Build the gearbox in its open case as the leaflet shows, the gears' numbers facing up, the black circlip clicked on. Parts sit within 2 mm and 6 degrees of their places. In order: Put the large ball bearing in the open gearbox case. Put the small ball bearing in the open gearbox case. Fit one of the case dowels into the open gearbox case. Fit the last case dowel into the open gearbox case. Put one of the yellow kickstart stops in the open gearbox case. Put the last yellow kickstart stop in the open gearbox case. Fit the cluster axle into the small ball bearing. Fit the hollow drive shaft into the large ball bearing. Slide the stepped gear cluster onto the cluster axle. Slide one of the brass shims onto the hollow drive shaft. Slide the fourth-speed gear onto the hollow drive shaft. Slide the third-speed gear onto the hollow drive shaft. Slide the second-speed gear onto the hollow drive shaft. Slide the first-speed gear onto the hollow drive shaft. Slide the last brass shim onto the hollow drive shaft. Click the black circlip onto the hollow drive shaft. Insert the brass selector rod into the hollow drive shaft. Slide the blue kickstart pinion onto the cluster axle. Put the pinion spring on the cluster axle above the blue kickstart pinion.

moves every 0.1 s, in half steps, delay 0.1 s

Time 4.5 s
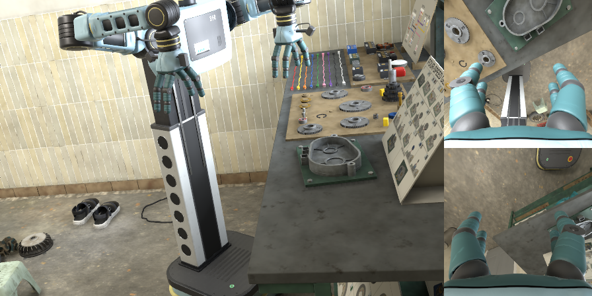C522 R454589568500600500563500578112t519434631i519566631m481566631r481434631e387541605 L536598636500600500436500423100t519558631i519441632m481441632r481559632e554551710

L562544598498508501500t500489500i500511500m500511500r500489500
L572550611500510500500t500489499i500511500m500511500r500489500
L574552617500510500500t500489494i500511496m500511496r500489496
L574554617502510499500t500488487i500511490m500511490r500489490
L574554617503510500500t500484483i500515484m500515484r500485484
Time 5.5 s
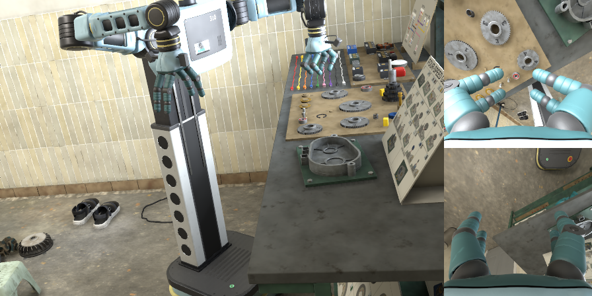C522 R454589568500600500563500578112t519434631i519566631m481566631r481434631e387541605 L566619680500600499427500432038t519526611i519473612m481473612r481527612e567563758

L574554617500510500500t500496498i500507497m500507497r500493497
L574554617502510499500t500499499i500502499m500502499r500498499e475506592
L574554617502510499500t500501501i500499500m500499500r500501500
L576552616502510499500t500502501
L574552614502510499500
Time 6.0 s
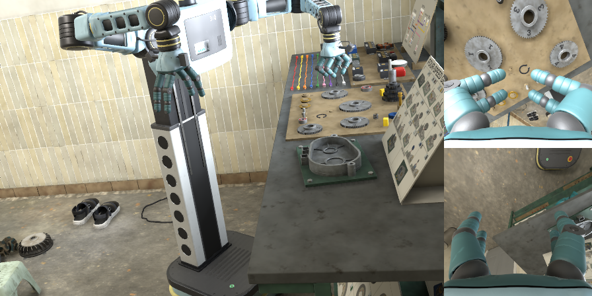C522 R454589568500600500563500578112t519434631i519566631m481566631r481434631e387541605 L582630704500600499422499438034t519525611i519475611m481475611r481525611e561565778

L573554616502510499500i500499500m500499500r500501500
L573554616502510499500
L574554617502510499500
L574554617502510499500
L576552616500508497500
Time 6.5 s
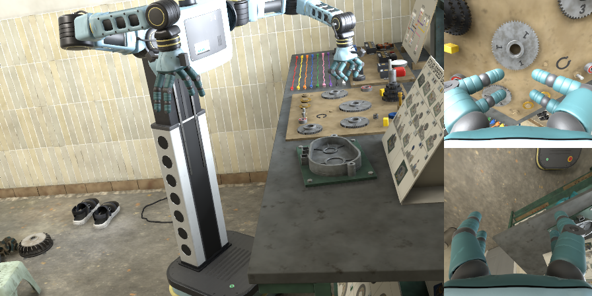C522 R454589568500600500563500578112t519434631i519566631m481566631r481434631e387541605 L597642727499600500417499444036t519526610i519474611m481474611r481526611e555567788

L574552614500508497500
L574552614500510497500
L574552614500510497500
L573552613499510498500
L571550610502510499500
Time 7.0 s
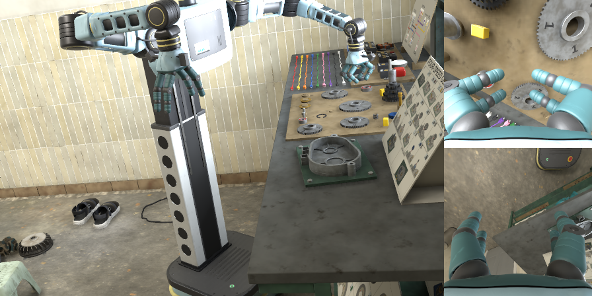C522 R454589568500600500563500578112t519434631i519566631m481566631r481434631e387541604 L613653751499600499414499449036t519526610i519474611m481474611r481526611e554569790

L559542594502508499500
L546532573500506497500
L528520544
hold
hold
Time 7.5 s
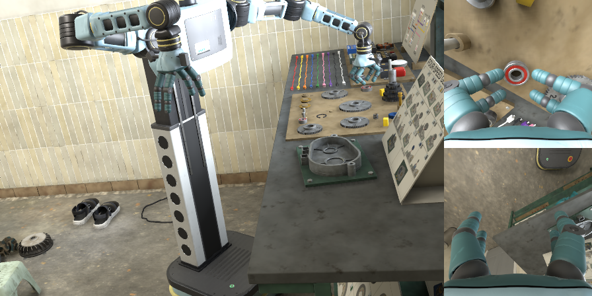C522 R455589568500600500563500578112t519434631i519566631m481566631r481434631e387541605 L622659765499600499412499453036t519526610i519474611m481474611r481526611e556572786

hold
hold
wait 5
L497510500
L497520500
L497528500e508504484
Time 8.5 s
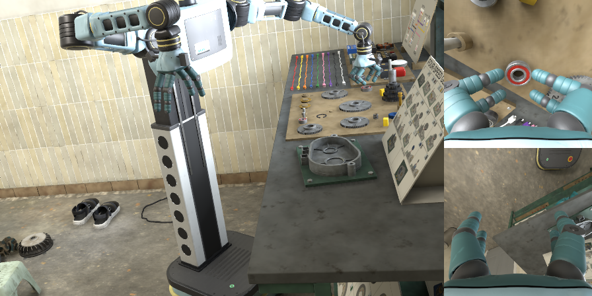C522 R454589568500600500563500578112t519434631i519566631m481566631r481434631e387541605 L622660765500600500412500453036t519526610i519474611m481474611r481526611e556573786

L499526498
L500520500
L498514501
hold
L498502501502500499500
